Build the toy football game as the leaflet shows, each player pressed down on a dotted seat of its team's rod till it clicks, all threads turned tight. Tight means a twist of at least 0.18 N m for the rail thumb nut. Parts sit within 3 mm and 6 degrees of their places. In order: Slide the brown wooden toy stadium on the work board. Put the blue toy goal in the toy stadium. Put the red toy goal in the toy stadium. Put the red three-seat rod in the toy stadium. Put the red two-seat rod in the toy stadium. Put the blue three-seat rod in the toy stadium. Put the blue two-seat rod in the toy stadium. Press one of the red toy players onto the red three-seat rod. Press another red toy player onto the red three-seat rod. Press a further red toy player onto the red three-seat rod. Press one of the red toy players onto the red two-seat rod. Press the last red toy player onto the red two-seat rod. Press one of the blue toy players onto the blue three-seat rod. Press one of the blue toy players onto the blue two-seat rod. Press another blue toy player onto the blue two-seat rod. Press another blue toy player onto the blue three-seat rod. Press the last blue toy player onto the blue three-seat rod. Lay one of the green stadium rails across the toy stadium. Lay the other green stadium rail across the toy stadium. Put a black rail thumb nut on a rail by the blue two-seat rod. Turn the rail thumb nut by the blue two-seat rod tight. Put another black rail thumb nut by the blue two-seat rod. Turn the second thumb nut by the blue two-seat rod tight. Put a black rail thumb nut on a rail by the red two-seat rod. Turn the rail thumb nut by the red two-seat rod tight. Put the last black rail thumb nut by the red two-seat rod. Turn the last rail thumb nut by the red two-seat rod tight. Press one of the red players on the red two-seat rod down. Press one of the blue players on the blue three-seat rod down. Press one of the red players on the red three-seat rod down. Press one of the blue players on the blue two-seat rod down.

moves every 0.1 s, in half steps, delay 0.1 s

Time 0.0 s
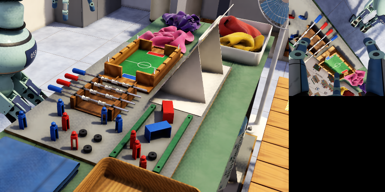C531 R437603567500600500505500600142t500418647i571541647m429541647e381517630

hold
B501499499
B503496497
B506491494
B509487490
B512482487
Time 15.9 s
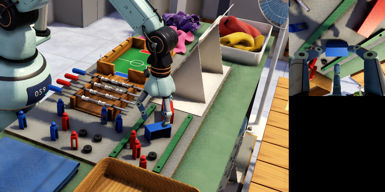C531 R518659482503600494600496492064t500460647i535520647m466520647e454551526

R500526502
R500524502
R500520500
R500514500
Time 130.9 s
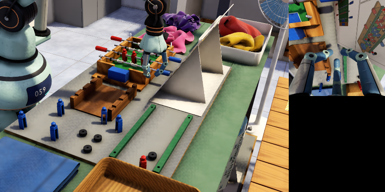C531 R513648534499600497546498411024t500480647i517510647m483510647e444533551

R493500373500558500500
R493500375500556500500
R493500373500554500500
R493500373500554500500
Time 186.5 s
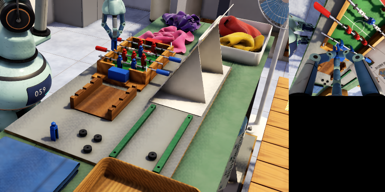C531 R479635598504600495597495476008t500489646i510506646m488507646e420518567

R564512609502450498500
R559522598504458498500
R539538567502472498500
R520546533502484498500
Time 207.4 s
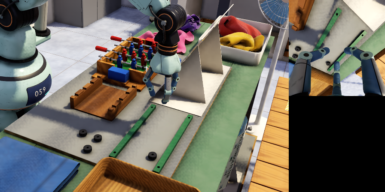C531 R523645490499600499594501467045t500470647i526515647m473515647e454548530

R549572429500510498500
R535588452498508498500
R520582473498506498500
R509562493
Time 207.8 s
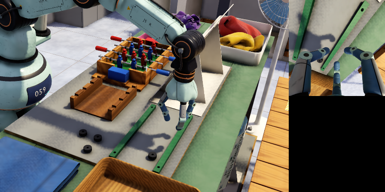C531 R533659474498600500592502460045t500470647i526515647m473515647e464573519

R504534500
R502512502
hold
hold
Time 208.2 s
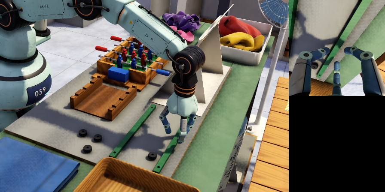C531 R535667473499600500591501459045t500470647i526515647m473515647e465578518

R500514500
R500526502
R500530502
R500526502
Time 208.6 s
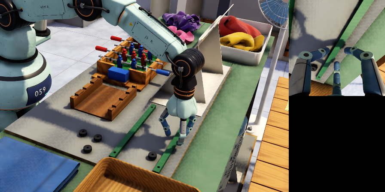C531 R535671474499600500591501459045t500470647i526515647m473515647e466580518

R500516500
hold
hold
Rt500507500i495497500m506497500
Rt500505502i496498501m504498501
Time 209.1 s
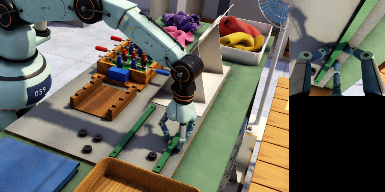C531 R535674474499600500591501459045t500470647i526515647m473515647e466581518

Rt500506501i496498501m504498501
Rt500508500i495497500m505497500
Rt500510498i494497499m506496499
Rt500507499i494496499m507496499
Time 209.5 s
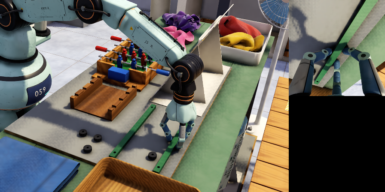C531 R535674474499600500591501459033t500477648i522513648m478512648e466581518

Rt500508498i494496499m507496498
Rt500511497m507495498
Rt500512496i495494499m507493497
Rt500514494i495492498m506491496
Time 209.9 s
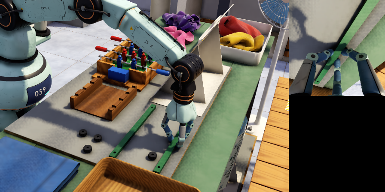C531 R535674474499600500591501459023t500482648i517512648m484512648e466581518

Rt500514493i495490497m506489496
Rt500515492i495488496m505488496
hold
hold
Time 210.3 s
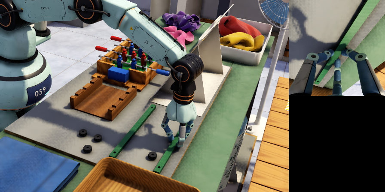C531 R535674474499600500591501459022t500483647i517511648m484511648e466581518

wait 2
R500492500
R500484500
R500482500
R498484500
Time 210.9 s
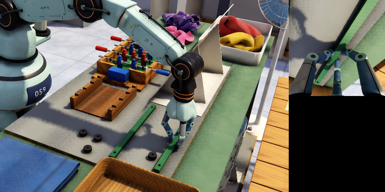C531 R535672474499600500591501459022t500482647i517511648m484511647e466580518

R500490500
hold
hold
hold
R498468502
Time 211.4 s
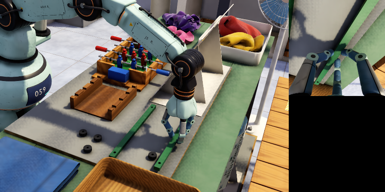C531 R535670474499600500591501459022t500482647i517511648m484511647e465579518

R492432503
R475404510
R457398519
R432410529
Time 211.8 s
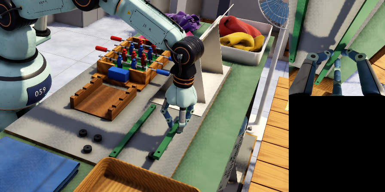C531 R531655475500600500591500459022t500482647i517511648m484511647e460563521

R407430542
R392460554
R393484567
R416498588
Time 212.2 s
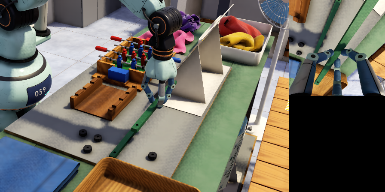C531 R514643483500600499591500459022t500482647i517511648m484511647e448544528

R442502610502500500500
R471502624
R493500630
R511500631
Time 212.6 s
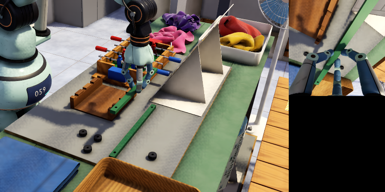C531 R501642505501600499591499459022t500482647i517511648m484511647e437530540

R521502628
R529502628
R533500629
R537500627502498498500
